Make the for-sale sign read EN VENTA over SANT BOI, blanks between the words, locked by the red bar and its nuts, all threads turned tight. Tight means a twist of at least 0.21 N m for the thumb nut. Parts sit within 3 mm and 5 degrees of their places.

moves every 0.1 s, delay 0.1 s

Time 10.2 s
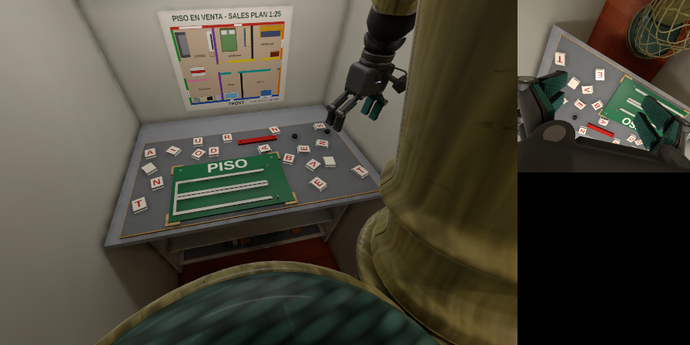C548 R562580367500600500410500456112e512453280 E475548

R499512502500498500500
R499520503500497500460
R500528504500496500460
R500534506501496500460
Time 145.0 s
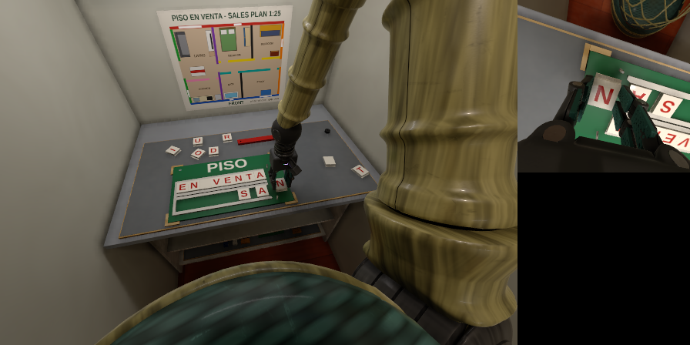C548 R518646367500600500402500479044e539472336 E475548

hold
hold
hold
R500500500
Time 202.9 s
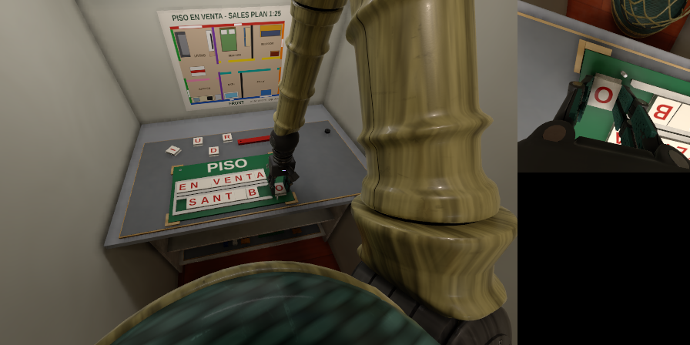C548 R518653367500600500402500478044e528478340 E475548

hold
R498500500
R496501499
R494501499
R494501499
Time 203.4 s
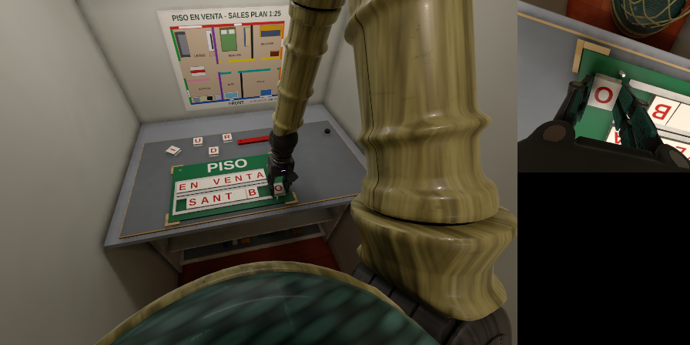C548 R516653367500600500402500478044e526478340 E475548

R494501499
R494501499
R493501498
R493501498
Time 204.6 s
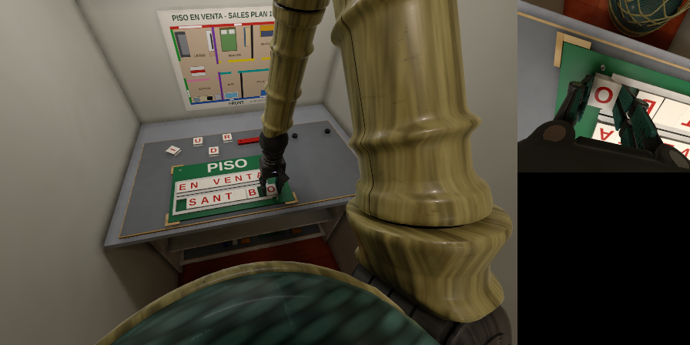C548 R509653366501600500402501478044e520478339 E475548

R494501498
R494501498
R494501498
R494501498
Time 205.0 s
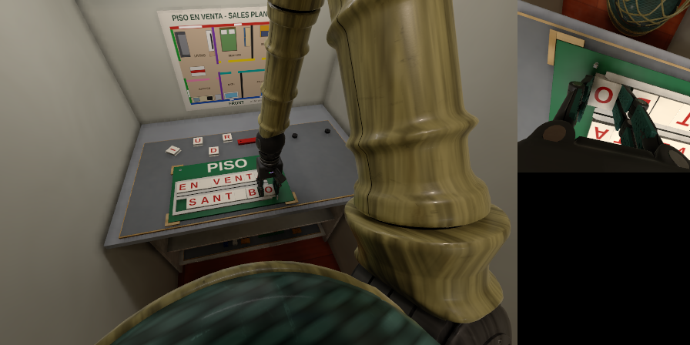C548 R507653365500600500402501479044e518478338 E475548

R494501498
R494501498
R494501498
R493501498
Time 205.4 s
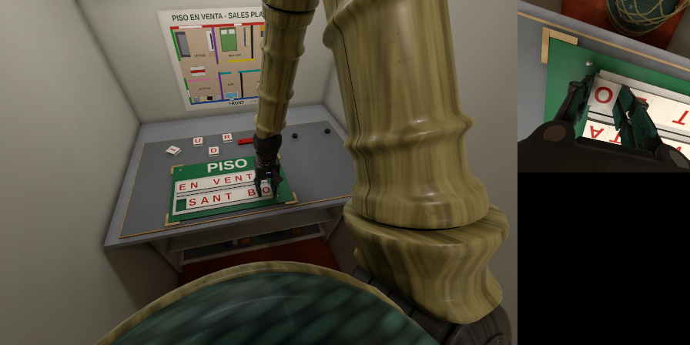C548 R504653365501600500402501479044e517478337 E475548

R493501498
R494501498
R494501498
R494501498
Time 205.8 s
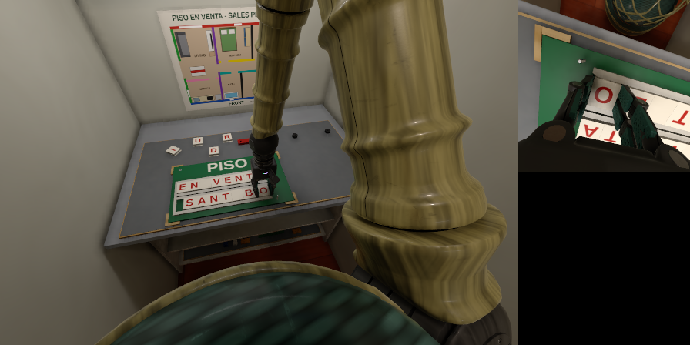C548 R502653364501600500402501479044e514478337 E475548

R495501498500500501510
R497501498500500501507
R499501499
hold
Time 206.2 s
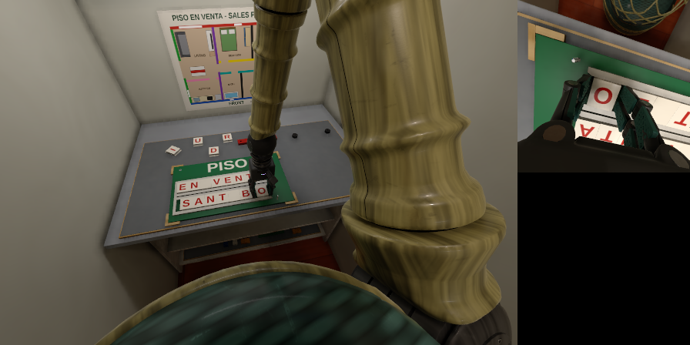C548 R501654364500600500402500479054e514478337 E475548

hold
hold
hold
hold
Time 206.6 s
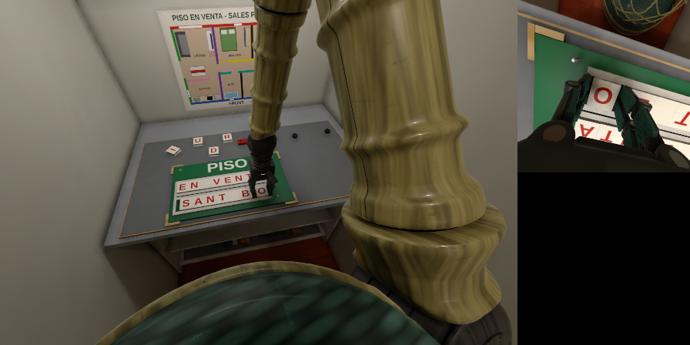C548 R501654364500600500402500479051e515478337 E475548

hold
R500494500
R499489500
R497483501500501499500
R493480504500504499506
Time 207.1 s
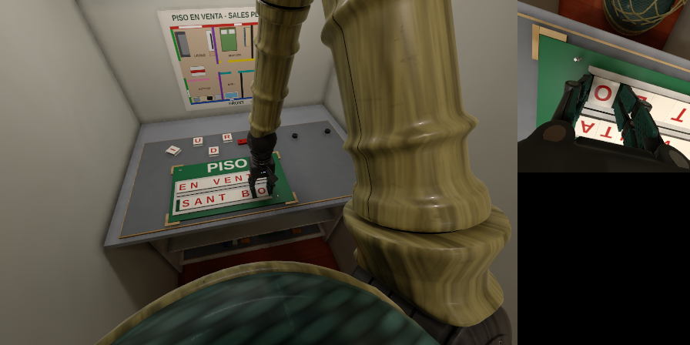C548 R500649364500600500402500479051e515475333 E475548

R482482510500511500500
R470488517500518500500
R458495525500526500500
R448499530500531500500
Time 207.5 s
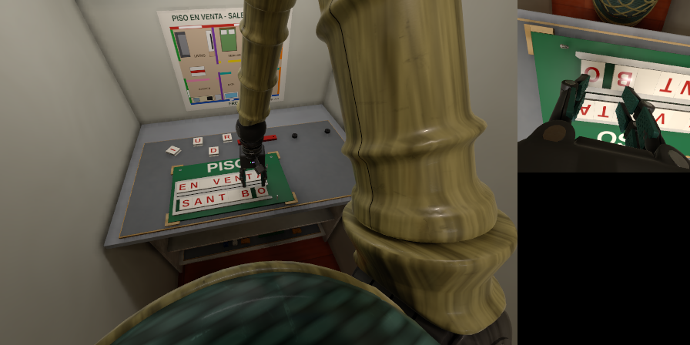C548 R488644371500600500400500505057e507474328 E475548

R443499533501534500500
R443499534501535500500
R442499534501536501500
R442500535501536501500e458526497
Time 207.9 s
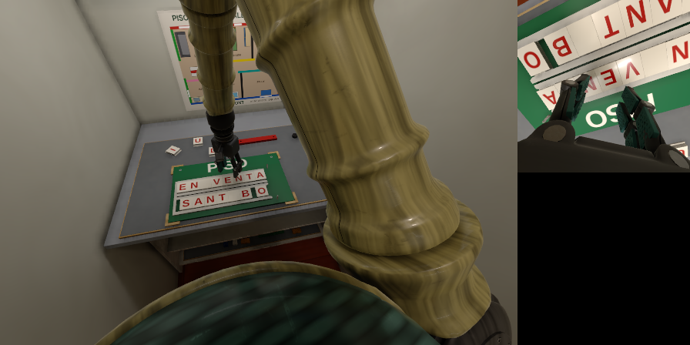C548 R464644385501600500416501554057e484484324 E475548

R442501535501535501500e472526506
R443501535501535501500e482526513
R443500534501535501500e487526518
R442500534501536500500e489528521
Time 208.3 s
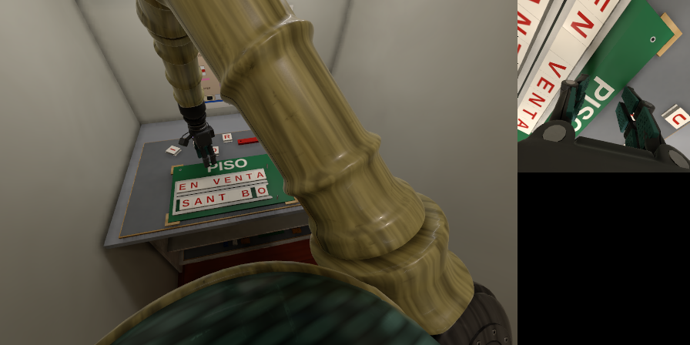C548 R438644400501600499455501589057e474495328 E475548

R442502534501536500500e490533524
R443505535501535501500e491538526
R444508535502534501500e493542528
R448512533502533501500e488547525
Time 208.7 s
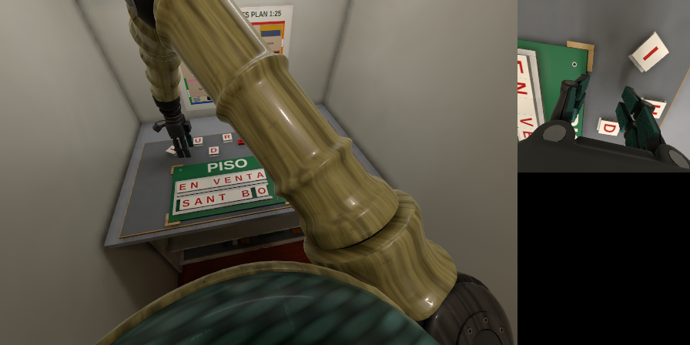C548 R413646414501600499506501600057e469512338 E475548

R456515528501528501500e483547516
R465515522501522501500e482542509
R479512513501514501500
R491508507501507500500
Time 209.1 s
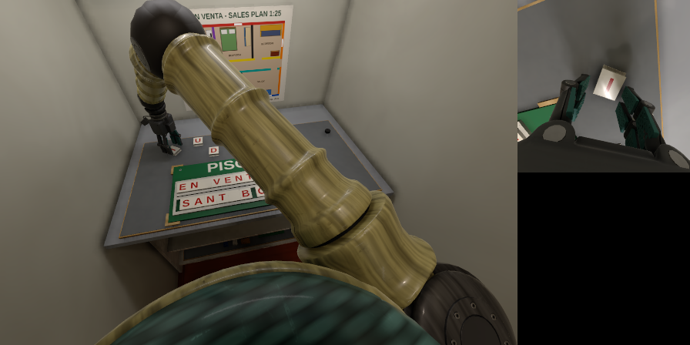C548 R398652423500600499539501592057e462530343 E475548

R498504503
hold
R501500501
hold
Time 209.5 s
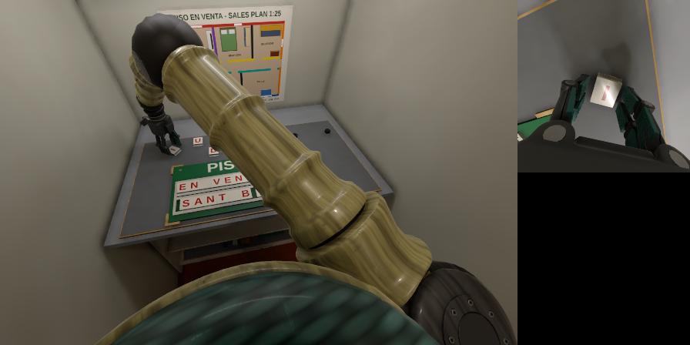C548 R397653424501600499541500591057e461531343 E475548

hold
hold
R501500500
hold
hold
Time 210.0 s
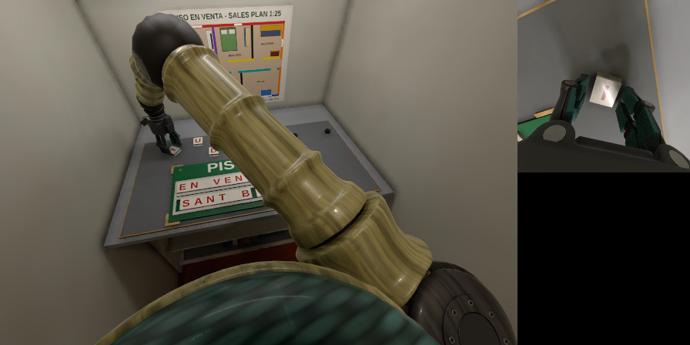C548 R398653424501600500541500591057e461531344 E475548

hold
R500504500
R500508501501501501500
R500509501
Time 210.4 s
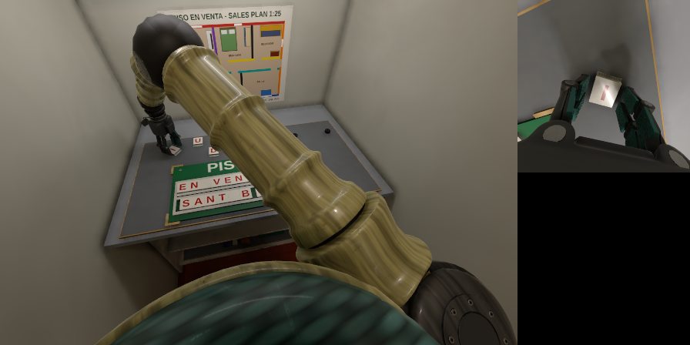C548 R398655424500600500541500591057e461532344 E475548

R500505501
R500502500
R500500500500500500483
hold
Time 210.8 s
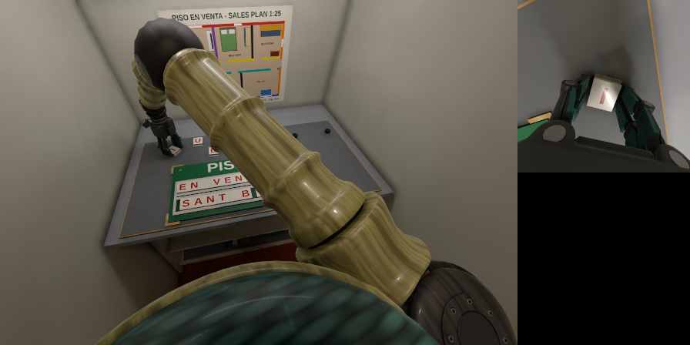C548 R398656424500600500541500591056e461533344 E475548

hold
hold
R500499499
R500494499
R501488499
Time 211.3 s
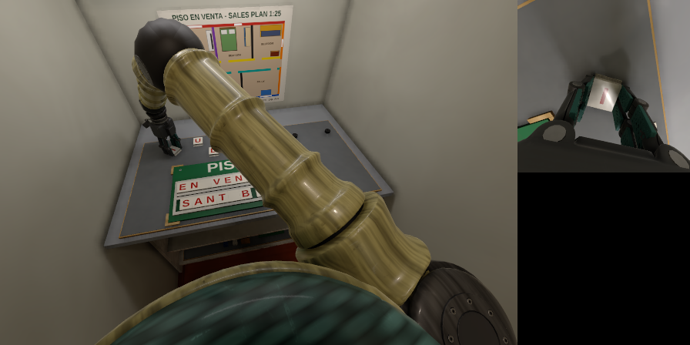C548 R398656424500600500541500591043e461532344 E475548

R503480498500498500500
R507476496500496500500
R519476492500490499500
R531480486499484499500
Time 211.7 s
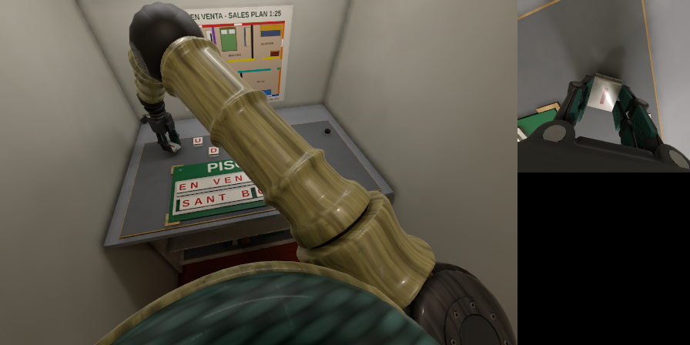C548 R400648423500600501537499593043e464523341 E475548

R544487479499477500500e532456500
R555495475499472500500e540455502
R560499472499470500500e544459504
R561500471499469499500e546463505
